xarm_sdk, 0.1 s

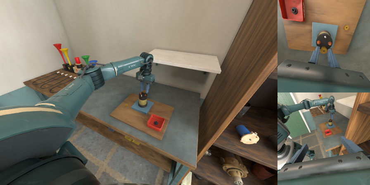R 384 -227 357, 13 89 -43, 99 -11 7, 110. L 593 328 143, 0 1 -100, 3 100 1, 27. Base. Head 34 36. Camera 102 48 536, 67 45 -59, 55 -83 0
right.set_servo_cartesian([383.7, -226.6, 356.6, 171.1, -64.2, 91.4])
right.set_gripper_position(850)
left.set_servo_cartesian([592.6, 327.8, 142.9, 179.2, -0.1, 178.4])
left.set_gripper_position(211)
base.move(0.0, 0.0, 0.0)
head.move(33.6, 36.2)

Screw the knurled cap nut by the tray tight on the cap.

right.set_servo_cartesian([383.6, -226.6, 356.4, 171.1, -64.2, 91.4])
left.set_servo_cartesian([592.5, 327.8, 145.9, 179.7, 0.1, 200.4])
